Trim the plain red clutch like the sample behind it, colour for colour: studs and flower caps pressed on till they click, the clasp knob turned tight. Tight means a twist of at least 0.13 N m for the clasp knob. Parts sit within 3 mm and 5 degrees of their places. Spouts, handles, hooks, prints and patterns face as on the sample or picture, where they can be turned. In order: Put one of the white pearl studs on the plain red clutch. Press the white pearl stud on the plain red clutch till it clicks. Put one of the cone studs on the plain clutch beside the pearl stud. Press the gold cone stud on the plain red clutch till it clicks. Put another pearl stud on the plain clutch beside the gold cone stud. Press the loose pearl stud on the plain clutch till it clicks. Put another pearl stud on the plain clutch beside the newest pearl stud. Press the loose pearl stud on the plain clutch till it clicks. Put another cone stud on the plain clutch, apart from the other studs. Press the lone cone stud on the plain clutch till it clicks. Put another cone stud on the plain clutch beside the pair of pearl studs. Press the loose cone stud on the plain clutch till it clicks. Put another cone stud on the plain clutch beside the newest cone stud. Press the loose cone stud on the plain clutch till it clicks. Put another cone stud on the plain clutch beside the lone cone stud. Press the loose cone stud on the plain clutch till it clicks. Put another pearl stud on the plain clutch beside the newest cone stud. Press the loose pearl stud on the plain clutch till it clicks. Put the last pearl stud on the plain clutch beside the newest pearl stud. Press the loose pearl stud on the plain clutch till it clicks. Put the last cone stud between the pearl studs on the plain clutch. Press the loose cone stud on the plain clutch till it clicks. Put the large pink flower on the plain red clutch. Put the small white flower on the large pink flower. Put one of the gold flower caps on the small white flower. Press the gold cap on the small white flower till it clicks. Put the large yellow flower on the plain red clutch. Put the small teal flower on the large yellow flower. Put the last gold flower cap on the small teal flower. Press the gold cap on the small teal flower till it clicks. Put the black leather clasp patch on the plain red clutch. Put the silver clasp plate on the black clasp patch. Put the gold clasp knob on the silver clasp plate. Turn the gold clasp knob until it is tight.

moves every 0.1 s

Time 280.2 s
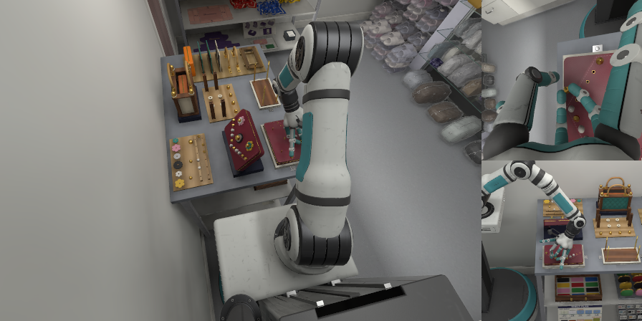C560 R568683382542579456447561559024t500480646i613463629m512516647r488516646l391465633e542558341 E488560

R499496499507509497500
R497495499509512496500
R496495499510514497500m496500499
R496495499510515497500
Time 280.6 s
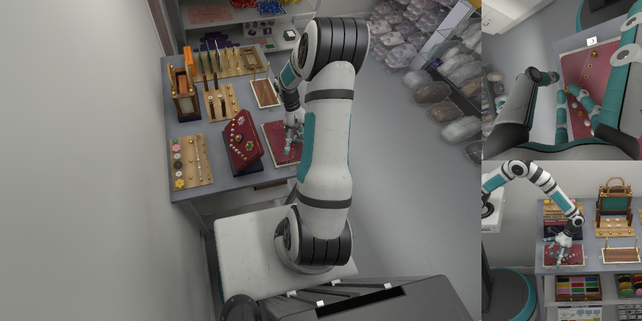C560 R567682382539583459460555573024t500480646i613463629m512516647r488516646l391465633e542555338 E488560

R496496499510516497500r504500500
R495497498510516497500
R495497498510515497500m495500499
R495497498510516497500
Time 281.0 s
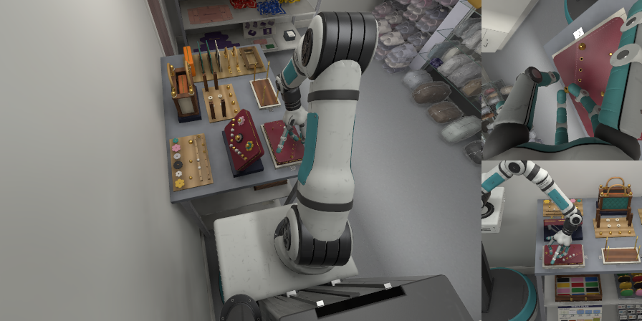C560 R565681382534587463481544588024t500480646i613463629m512516647r488516647l391465633e542551335 E488560

R495498499510516497500
R495498499509516498500r505500498
R494498498509516498500
R495498498509516498500
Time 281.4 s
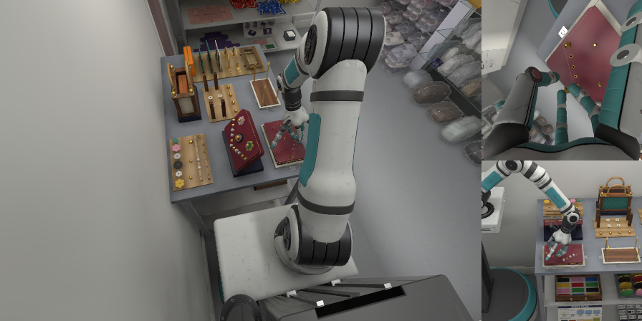C560 R562680382529590468505532595025t500480646i613463629m512517647r488516647l391465633e543549332 E488560

R495498499509516498500
R495499499508517499500m495499498
R495499499508517499500r505499498
R495499498508517499500m495498498
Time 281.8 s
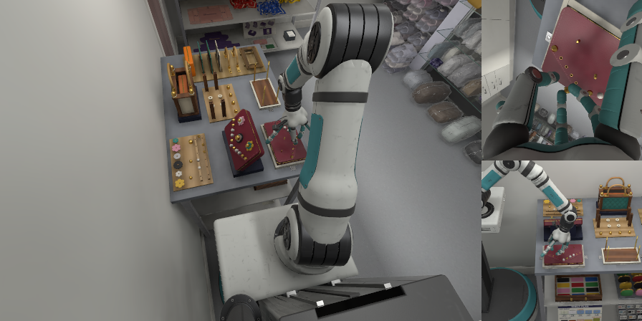C560 R559680382524593473529519594024t500480646i613463629m512516647r488516647l391465633e543546330 E488560

R494499498508517499500
R495499499508517500500
R495500498507517500500
R495500498507518500500
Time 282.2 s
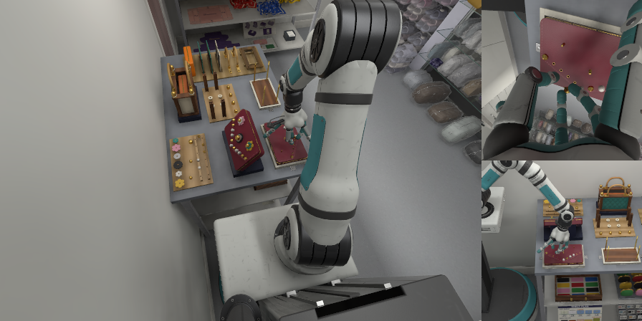C560 R557680381519596478553509585024t500480646i613463629m512516647r488516646l391465633e543544327 E488560

R495500499507518500500
R495501498507517501500r505499499
R495501498506517501500
R495501498506518501500
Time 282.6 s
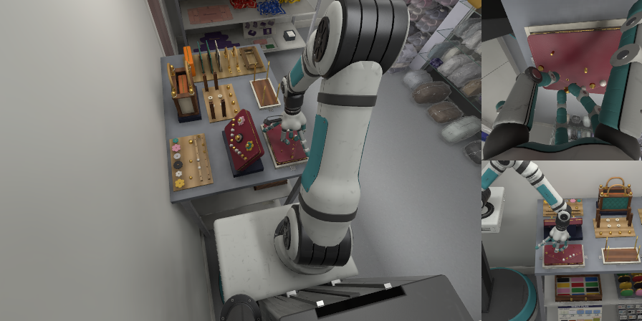C560 R554681381513598483573502568024t500480646i613463629m512516647r488516647l391465633e543542325 E488560

R495502499506518501500
R496502499506518501500
R496503498505518502500
R496503498505518502500
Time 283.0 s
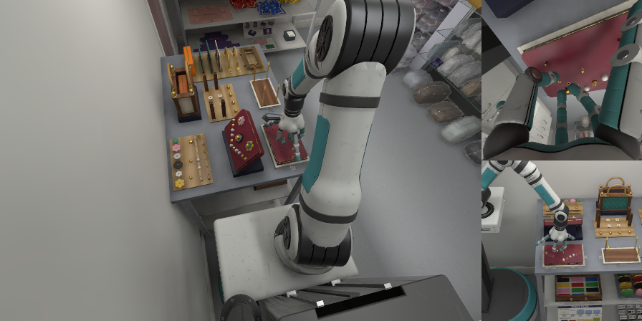C560 R552682381508599489589498546024t500480646i613463629m512516647r488516647l391465633e544541323 E488560

R497503499505518502500
R497504499505518502500
R497504499504518503500
R498504499504518503500r505499498
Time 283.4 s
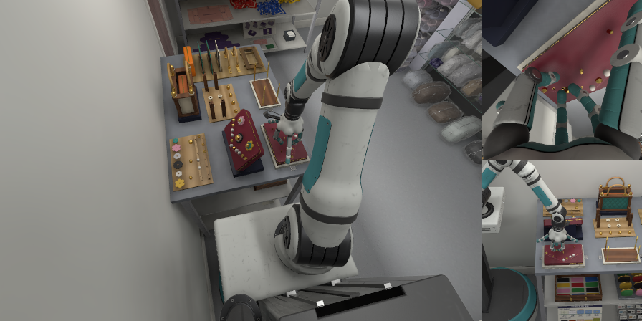C560 R550684381502600494598499521024t500480646i613463629m512516647r488516647l391465633e545541323 E488560

R499505498504518503500
R499505498504517503500
R500504499503514503500
R500503499502511502500
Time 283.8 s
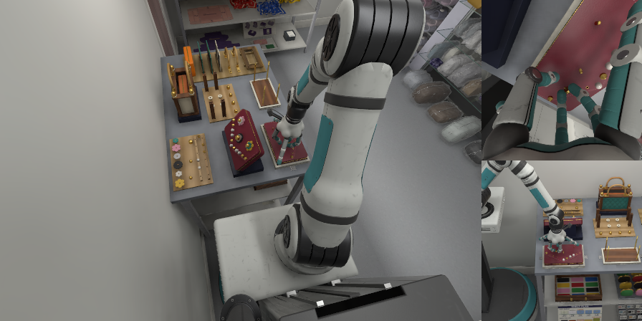C560 R549686381497600499600503496024t500480646i613463629m512516647r488516646l391465633e546541323 E488560

R500503499501507502500
R500502499501504501500
R501501499m494499498
hold
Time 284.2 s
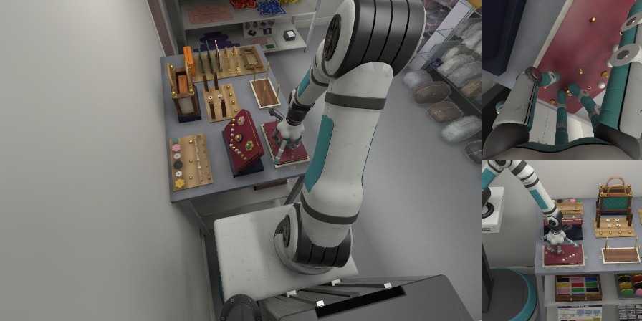C560 R549687381496600501599504489024t500480646i613463629m512516647r488516646l391465633e546541323 E488560

R501500499
hold
hold
R500502500
R500504500r505500499
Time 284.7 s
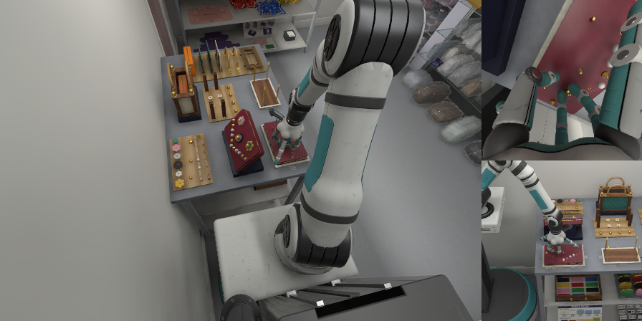C560 R549688381496600501599504489024t500480646i613463629m512516647r488516647l391465633e546541323 E488560

R500505499
hold
R500501499
hold
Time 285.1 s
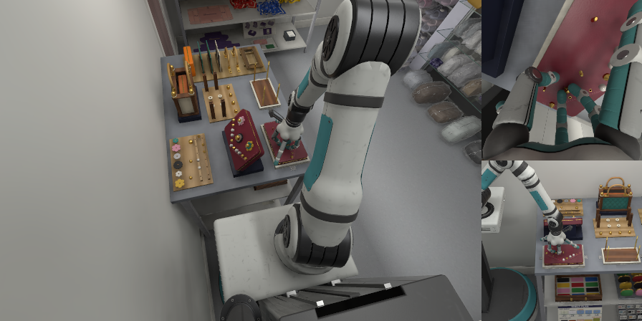C560 R549690381496600501599504489024t500480646i613463629m512516647r488516647l391465633e546542324 E488560

hold
Rm494499498
Rt500498500m495501498r504501498
Rt500494500m498504498r501505498
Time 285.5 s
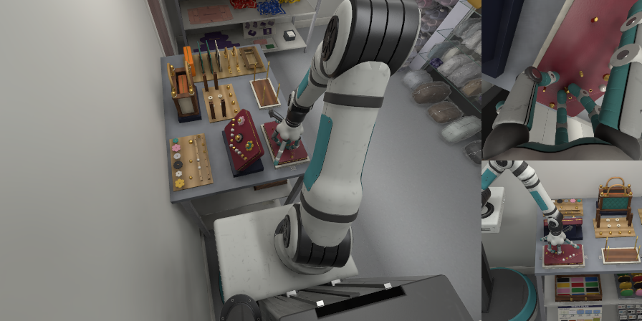C560 R549690381496600501599504489025t500479646i613463629m512516646r488517646l391465633e546542325 E488560

R499500499t500493500m500507498r500507498
Rm500507499r499507499
R499499499m501506500r499506500
R499499500m501503500
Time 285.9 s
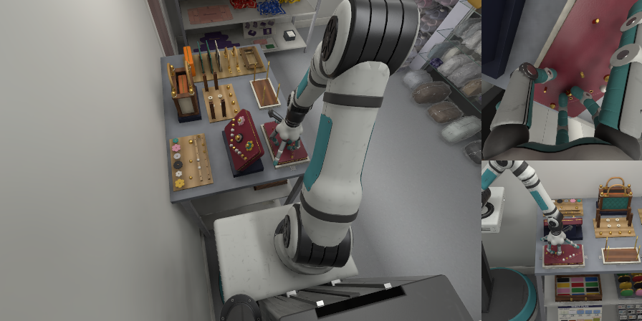C560 R548690381496600501599504489039t500473646i613463629m513524645r486524645l391465633e546542325 E488560

R499499500m502502500r499502500
R499499499m502499501r498498501
Rm502498501r498497501
hold
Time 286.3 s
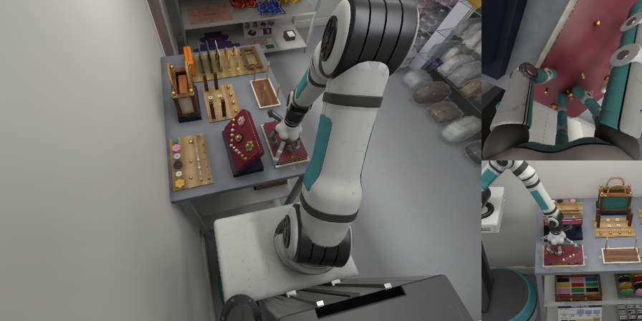C560 R548690381496600501599504489040t500473646i613463629m515523646r484523646l391465633e546542325 E488560

Rm501498501
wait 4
R501497499
R501494499
R501490499
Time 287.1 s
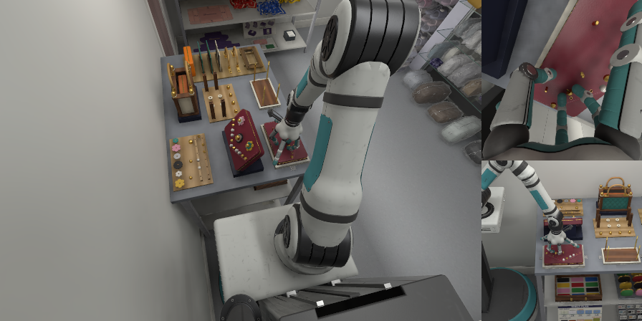C560 R548689381496600501599504489039t500473646i613463629m516522647r484522646l391465633e546542324 E488560

R501488499500500501500
R502490499500500505500
R503493499500499510500
R506496499501499514500
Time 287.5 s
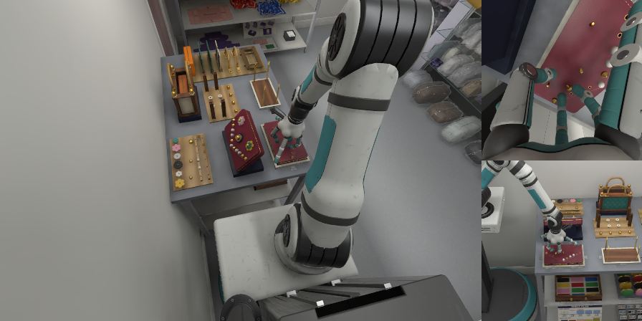C560 R548685381489599501599511489039t500473646i613463629m516522647r484522646l391465633e548540321 E488560

R508496499501499517500
R509497498501499518500
R509497498502499519500
R508497498502499519500
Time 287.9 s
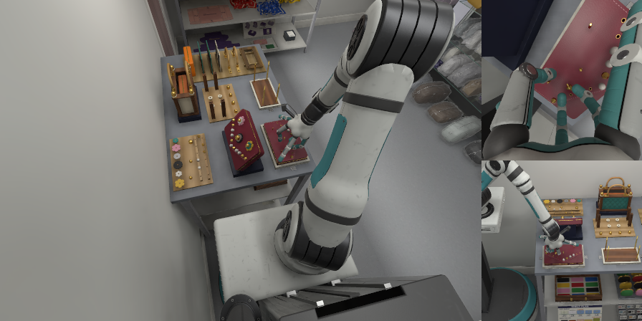C560 R551683381464593502593536491039t500473646i613463629m516522647r484522646l391465633e557542323 E488560

R508498499502498518500
R508499499502498518500
R509499498502499518500
R508499498502499516500
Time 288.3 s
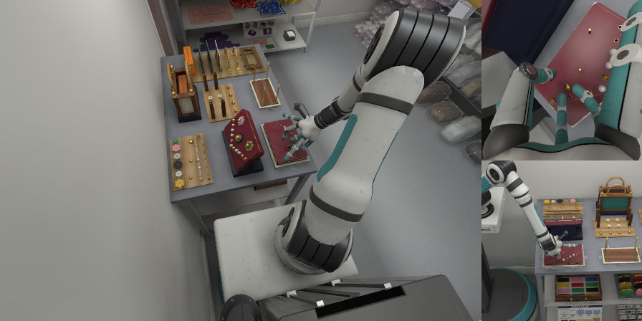C560 R553683381440580503580560494039t500473646i613463629m516522647r484522646l391465633e567548326 E488560

R506499498502499513500
R503500499501500508500
R502501499500500504500
R500501499500500502500
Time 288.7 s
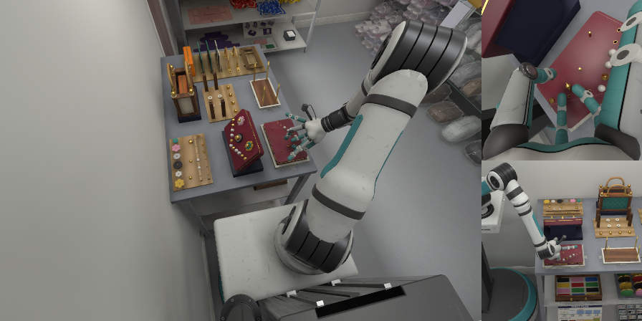C560 R555683381430571504571570496039t500473646i613463629m516522647r484522646l391465633e572553329 E488560

hold
hold
hold
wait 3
R496502499
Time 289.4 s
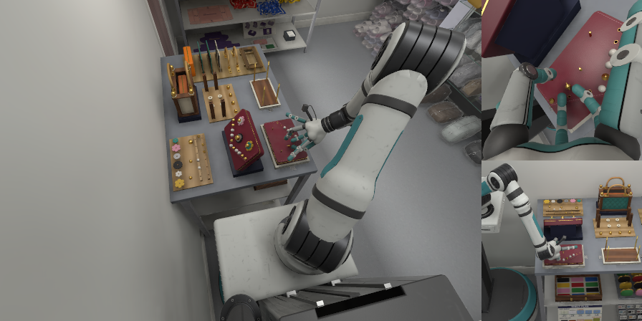C560 R555683381430571504571571496039t500473646i613463629m516522647r484522646l391465633e572553329 E488560

R493505499
R492507499
R493507499
R496506498
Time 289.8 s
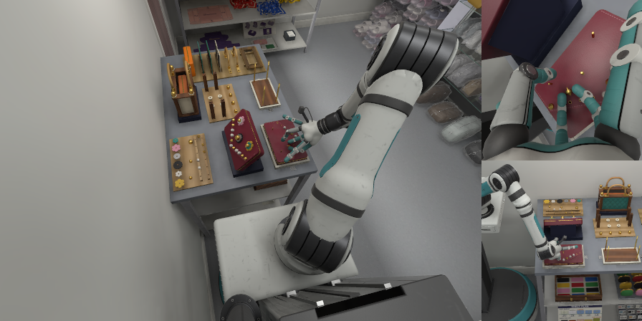C560 R552686381430571504571571496039t500473646i613463629m516522647r484522646l391465633e572555331 E488560

R499504498
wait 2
Rt500501500m498499500r500500501
Rt500504500m496497500r502497500
Rm496496500r503497500
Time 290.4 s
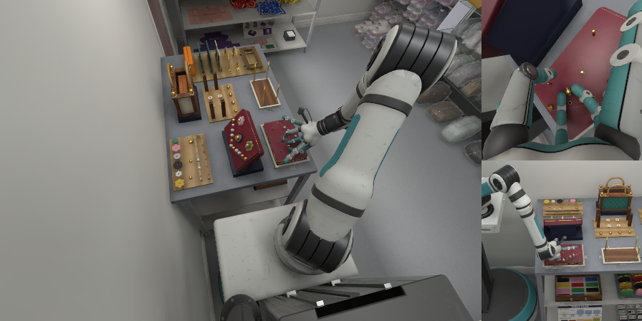C560 R552687380430571504571571496035t500474646i613463629m515520647r485521646l391465633e572555331 E488560

Rt500504500m497496500r503496500
Rt500504500r503497500
Rt500502499i499501501m499498499r501499499l497499497
Rt500502499i498501502m498498499r501499499l498499498
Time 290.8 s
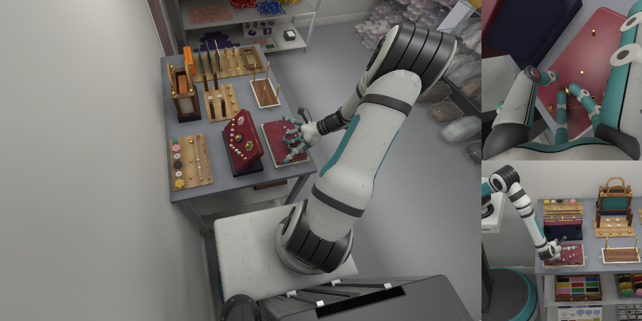C560 R552687380430571504571571496027t500479646i613463629m513516647r487517647l391465633e572555331 E488560

Ri497501503r501499499l499500499
Rt500501500i497501503m498498499
Rl500500499
hold
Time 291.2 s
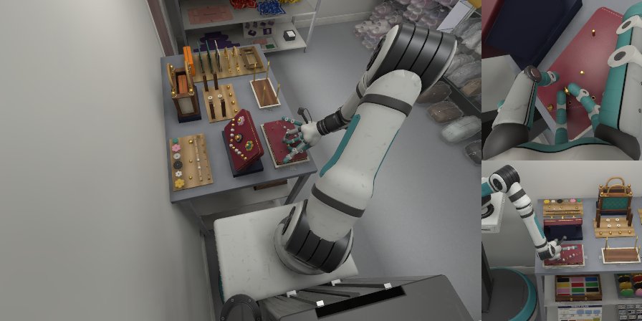C560 R552687380430571504571571496025t500480645i610464632m512515646r487517646l393466635e572555331 E488560

Rl498499498
hold
hold
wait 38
R499496499
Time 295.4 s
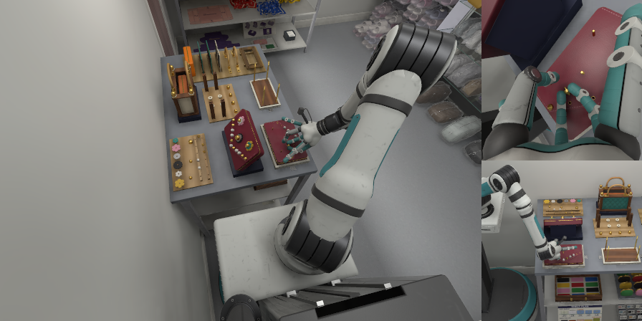C560 R552687380430571504571571496024t500480645i609465633m512514646r487517646l395466636e572555331 E488560

R499493499
R500492499
R500493499
R500493499
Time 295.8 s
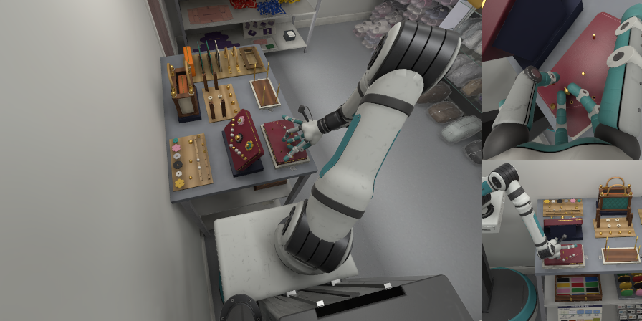C560 R552684380430571504571571496024t500480645i609465633m512514646r487517646l395466636e571553330 E488560

R500494499
hold
hold
hold
R499499500500500497500
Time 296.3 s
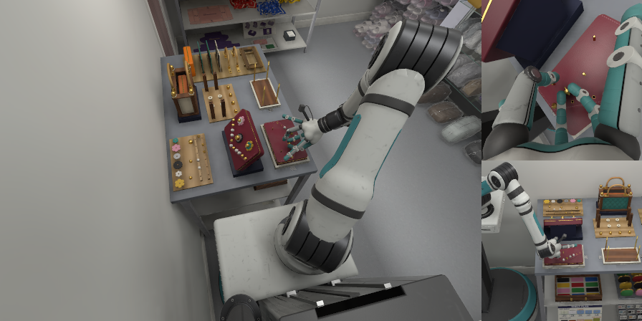C560 R552683380430571504571571496024t500480645i609465633m512514646r487517646l395466636e571553329 E488560

R499500500500500494500
R497500499500500490500
R497501499499500486500
R496502499499500483500
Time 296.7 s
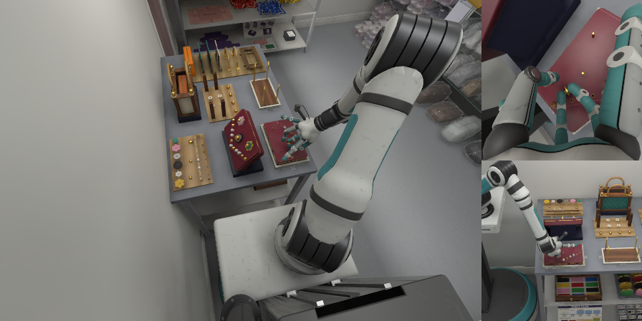C560 R551684381440580504580560495024t500480645i609465633m512514646r487517646l395466636e566549327 E488560

R496502499499500481500
R496502499499500481500
R496502499499500481500
R496503499498500481500
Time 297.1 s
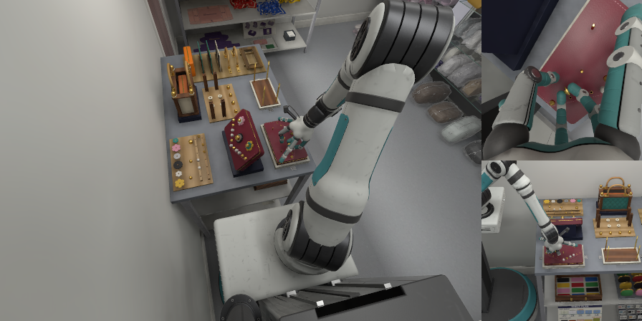C560 R550686381464593502593536494024t500480645i609465633m512514646r487517646l394466636e557543324 E488560

R496503499498500481500
R497502500499500483500
R498501500500500487500
R499501499500500491500
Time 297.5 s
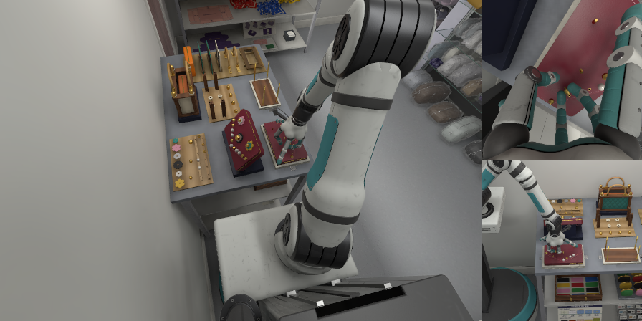C560 R550687381488599501599512494024t500480645i609465633m512514646r487517646l394466636e549541323 E488560

R500501499500500494500
hold
hold
hold
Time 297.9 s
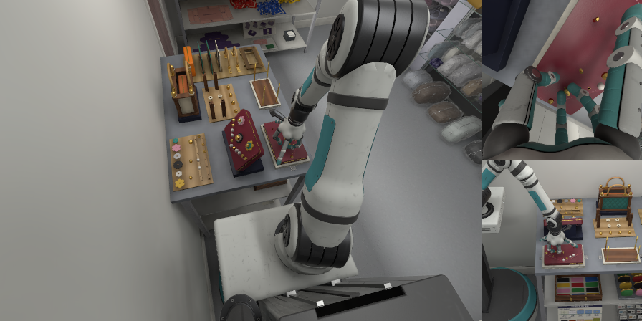C560 R550688381493600501600507494024t500480645i609465633m512514646r487517646l394466636e548541323 E488560

R500502499
R500505500
R500505500
R501503499
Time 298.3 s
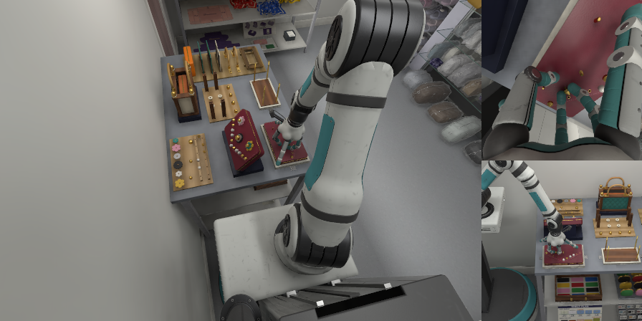C560 R550689381493600501600507494024t500480645i609465633m512514646r487517646l394466636e548542324 E488560

hold
hold
hold
R499499499l496499497
Rt500498500i501500499m500502500r501501500
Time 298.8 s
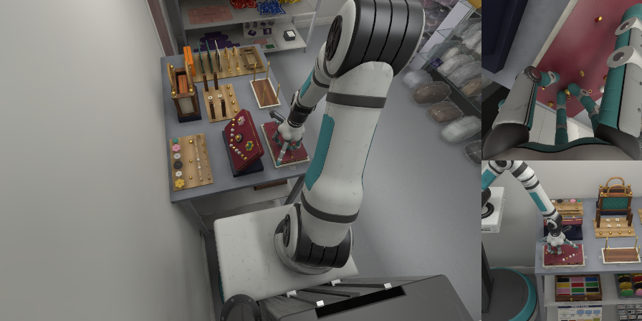C560 R549690381493600501600507494024t500480645i609465633m512514646r487517646l394466635e548542324 E488560

R499499499t500495501i502499498m502505501r499503501l493498494
R499499500t500493501i504499496m504507501r497505501l496499497
R498500500i504499496m504506500l496499496
R498500499m502504500r498503500l498499498
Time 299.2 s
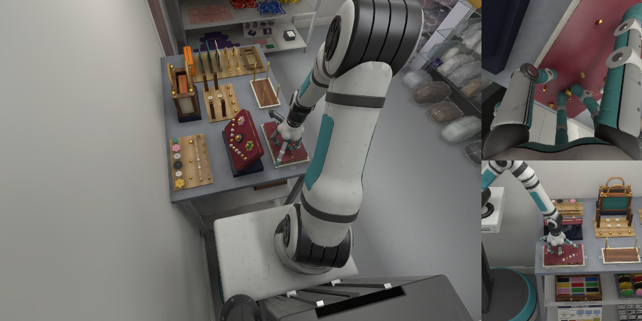C560 R549690381493600501600507494037t500473646i609465632m516521646r485521647l389464631e547542325 E488560

Ri504499496l498499498
hold
Ri504498496
hold
hold
Ri503499497
Rr499501500
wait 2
R501497499
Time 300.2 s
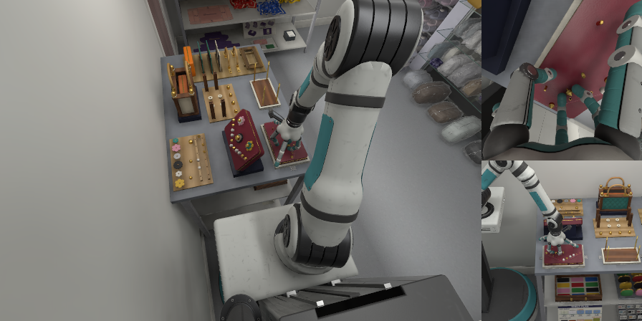C560 R549690381493600501600507494039t500473646i611464631m516522647r484522646l387463629e547542324 E488560

R501494499
R500490500r500499500
R500488499
R502490499499499505500
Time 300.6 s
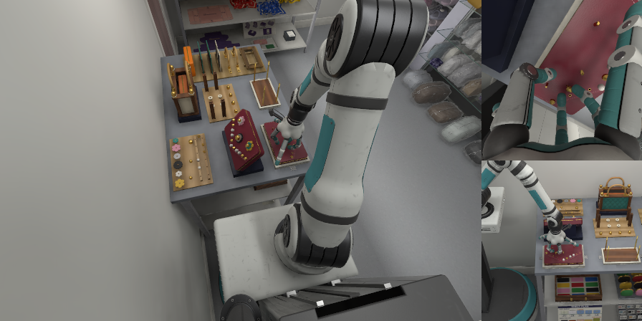C560 R548686381493600501600507494039t500473646i611464631m516522647r484522646l387463629e547540322 E488560

R504493499499498510500
R506496500499497514500
R507497500499496517500
R508497500499496518500
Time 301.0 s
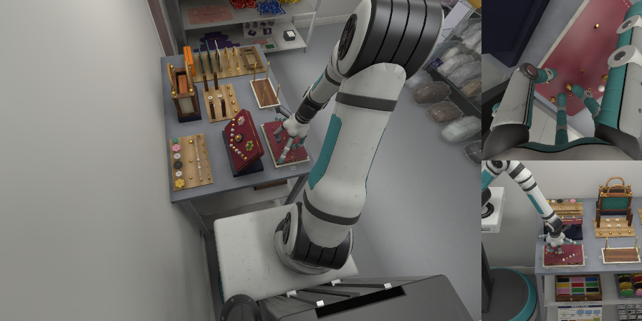C560 R550684381474597498597526498038t500473646i611464631m516522647r484522646l387463629e553542323 E488560

R508497499499496519500
R508497499500496519500
R508498499500497519500
R508499499500497518500
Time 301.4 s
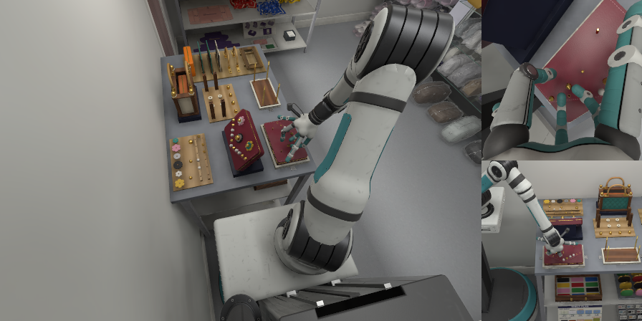C560 R552683381449586495586551503038t500473646i611464631m516522647r484522646l387463629e563547327 E488560

R508499499500496518500
R507499499501497516500
R505500499501498513500
R503501499500499509500
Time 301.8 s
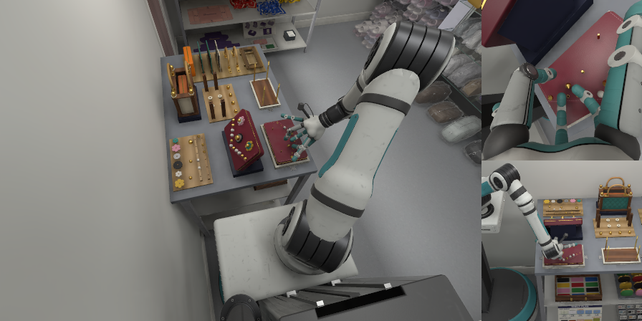C560 R554682381431572493572570507038t500473646i611464631m516522647r484522646l387463629e571555331 E488560

R502501499500499505500
hold
R500500499500500501500
hold
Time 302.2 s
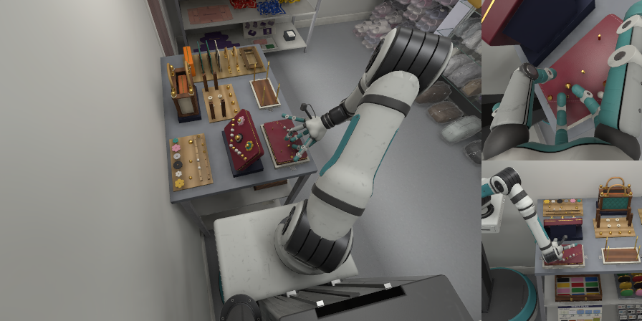C560 R555683381427568492568573507038t500473646i611464631m516522647r484522646l387463629e573557333 E488560

hold
hold
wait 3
R496502498
R492505498
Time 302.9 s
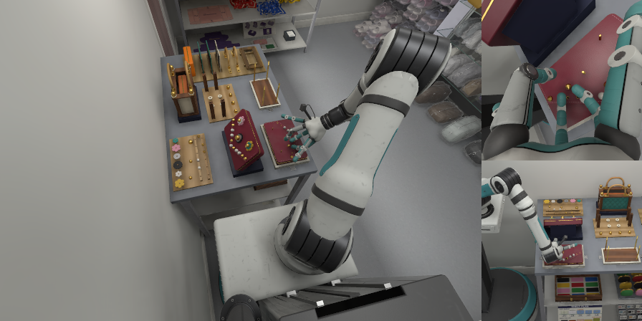C560 R554684381427568492568573507038t500473646i611464631m516522647r484522646l387463629e573558333 E488560

R491506498
R493506498
R496505498
R498504499
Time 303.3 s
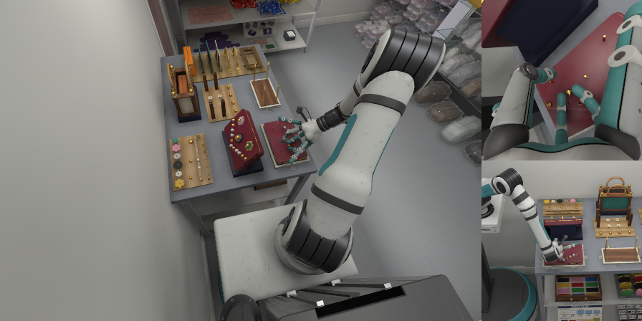C560 R552686380427568492568573507038t500473646i611464631m516522647r484522646l387463629e572559334 E488560

hold
hold
R500500499t500501500i502500498m500499500r501500500
Rt500505500m498497500r503497500
hold
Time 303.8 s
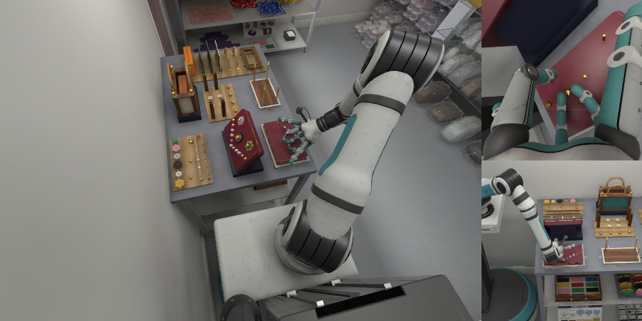C560 R552687380427568492568573507033t500476647i611464631m515520646r485520646l387463629e572559335 E488560

Rt500505500i502499498m497497500r503497500
Rt500503500m497497500r503497500
Rt500502499i501499499m499499499r501499499l501500501
Rt500502499i499500500m499499499r501499499l503501502
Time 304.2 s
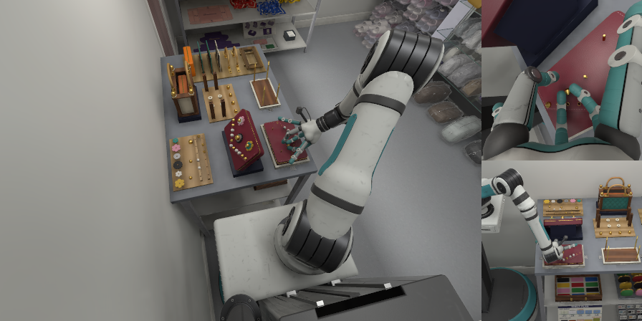C560 R552687380427568492568573507027t500480646i611464631m513517646r487517646l388463630e572559335 E488560

Ri499500501m499499499r502499499l503501503
Ri499501501l503501503
Rt500501500i496501503l504501503
Ri498501502r501499500l502500501
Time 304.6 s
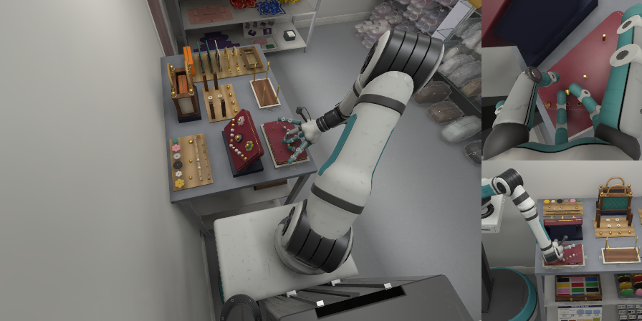C560 R552687380427568492568573507025t500481646i608465634m513517646r487517646l392465634e572559335 E488560

Ri498501502l501500500
Ri498501502l501501501
Ri500500499l502501502
Ri501499499
